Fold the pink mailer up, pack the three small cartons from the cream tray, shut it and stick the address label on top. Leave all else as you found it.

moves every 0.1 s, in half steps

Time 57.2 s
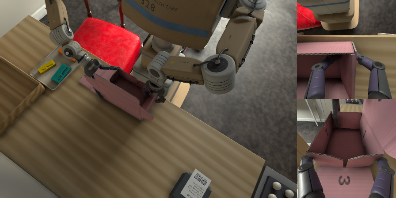C567 R470731361574550455448500415126t500413638i500583641e409670442 L519733345498600501586502449032t500526645i500477645e561633323

Rt500501501i500498501 L506500499498500497500
Rt500501500i500499500 L506500499498502497500t500497500i500506500
Ri500499500 L506500499t500496499i500507499
Rt500501500i500499500 L506500499t500495499i500509498
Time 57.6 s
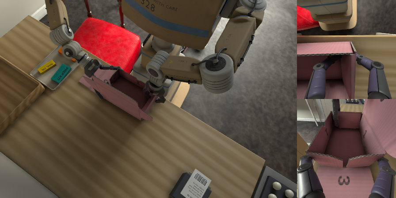C567 R470731361574550455448500415126t500412637i500584640e409670442 L520734344500600500586500449025t500523644i500481645e560633324

Rt500502501i500497502 L508498498t500494499i500510497
Rt500505503i500492504 Lt500494499i500511497
Rt500508504i500486506 L506496499t500494499i500512496
Rt500508504i500485506 L506496499t500493498i500512496
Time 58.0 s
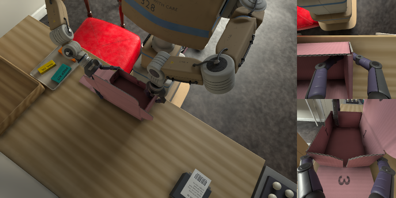C567 R470731361574550455448500415126t500414638i500581642e409670443 L521734344500600500586500449014t500518644i500487644e560633323

Rt500506504i500489505 L506496499t500492498i500512496
Rt500504503i500495503 Lt500491498i500512496
R503498501t500503502i500498501 L504496500t500491498i500512496
Rt500502501i500499500 Lt500490497i500512495
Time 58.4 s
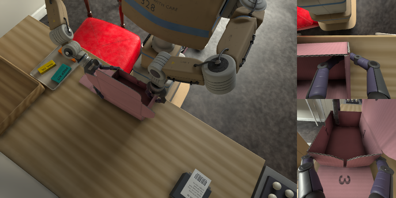C567 R470731361574550455448500415126t500414639i500580642e409670443 L522733343500600500586500449005t500513644i500492643e561633323

Rt500501501i500501500 Lt500489496i500514494
Rt500501500 Lt500488496i500516493
Rt500501500i500501500 Lt500488495i500517492
Rt500501500 Lt500486495i500519491
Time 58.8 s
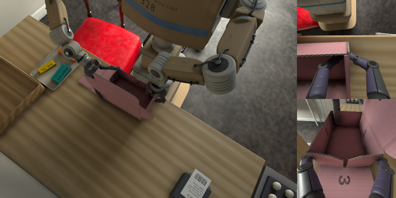C567 R470731361574550455448500415126t500413638i500584641e409670442 L522733343500600500586500449004t500513644i500492644e561633323

Rt500500501i500499500 Lt500485494i500521490
Rt500500501i500499500 Lt500484493i500522489
R505496501 L505498501t500483492i500524487
Rt500501500 Lt500482491i500525486
